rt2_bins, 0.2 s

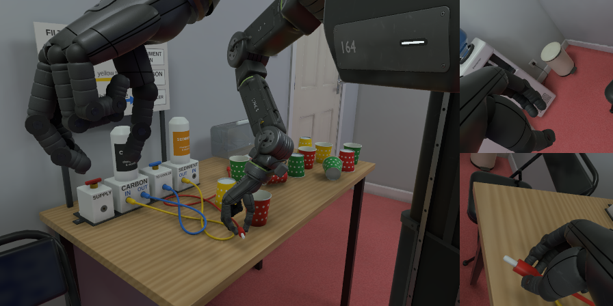R 220 -255 61, -7 20 -98, 98 -18 -10, 8, tips 12 30 104, 20 51 105, 5 50 105, -8 36 47, -18 35 43. L 452 119 355, 0 0 -100, -97 -26 0, 23, tips 13 -21 104, 20 -57 105, 6 -57 105, -8 -34 55, -18 -33 50. Base. Camera 430 363 418, -27 -92 -27, -96 28 1

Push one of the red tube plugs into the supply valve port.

0 148 129 140 134 142 86 255 128 128 128 128 128 128 128 128 128 128 128 128 128 128 128 128 128 128 128 128 128 180 128 128 128 128 128 128 128 128 128 128 128 128 128 128 128 128 128 128
